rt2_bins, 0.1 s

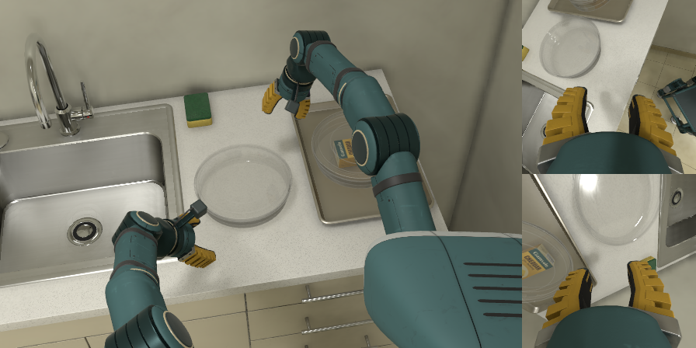R 635 -565 194, 30 9 -95, 76 58 29, 49. L 582 -193 161, -8 -65 -76, -84 46 -30, 56. Camera -43 380 1316, 41 -51 -76, -81 -59 -4

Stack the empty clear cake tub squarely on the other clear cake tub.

0 133 126 121 131 126 116 115 130 120 124 120 132 140 94
